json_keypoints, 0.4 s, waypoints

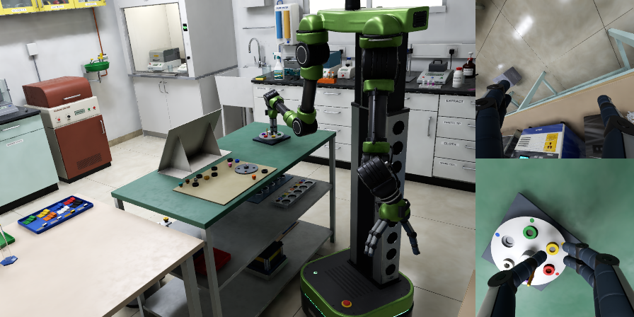R 61 -702 77, -1 0 -100, 46 89 -1, 23, tips 0 -21 145, 12 20 147, -12 20 146. L 372 634 127, 25 28 -93, -95 23 -19, 126, tips 0 75 145, 12 -74 147, -12 -74 147. Base. Camera 1110 1389 848, -33 -87 -37, -92 39 -9
{"right": {"points": [61.2, -701.1, 196.6, 50.6, -720.9, 76.7, 70.5, -682.4, 76.4], "thumb": [0.0, -20.5, 145.3], "index": [11.5, 19.8, 146.6], "middle": [-11.5, 19.8, 146.4]}, "left": {"points": [341.4, 600.7, 238.0, 302.1, 651.2, 112.9, 441.4, 616.9, 140.6], "thumb": [0.0, 75.2, 145.4], "index": [11.5, -74.1, 146.5], "middle": [-11.5, -74.1, 146.5]}, "base": [0.0, 0.0, 0.000]}

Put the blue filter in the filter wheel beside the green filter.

{"right": {"points": [202.4, -624.7, 191.7, 191.9, -644.4, 71.7, 212.6, -605.3, 71.6], "thumb": [0.0, -20.6, 145.2], "index": [11.5, 20.1, 146.6], "middle": [-11.5, 20.1, 146.3]}, "left": {"points": [341.8, 601.2, 237.6, 302.5, 651.5, 112.4, 441.8, 617.2, 140.2]}}
